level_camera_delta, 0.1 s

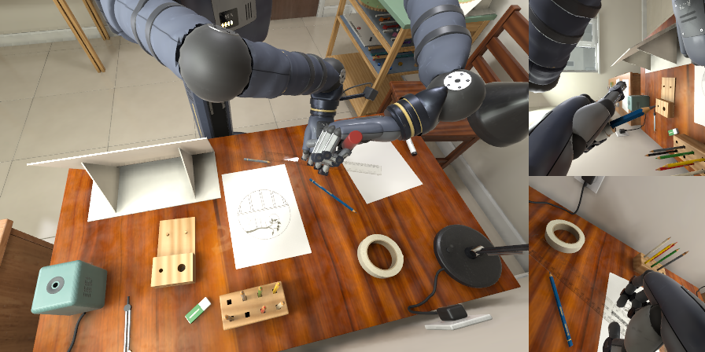R 160 563 370, 0 100 -1, -5 -1 -100, 12, tips 17 27 107, 18 65 108, 7 44 66, -10 42 60, -22 41 54. L 115 384 223, -40 68 -62, 89 13 -43, 0, tips 66 -95 79, 22 -45 73, 5 -45 70, -12 -43 66, -29 -42 60. Base. Camera 708, 2 86 51, 100 -3 0

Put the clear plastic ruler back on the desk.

R500500500500500500488t500504498i501495498m500500500r500500500l500500500 L500500500t499499500i500499496m500499496r500499497l500500499 B500500513
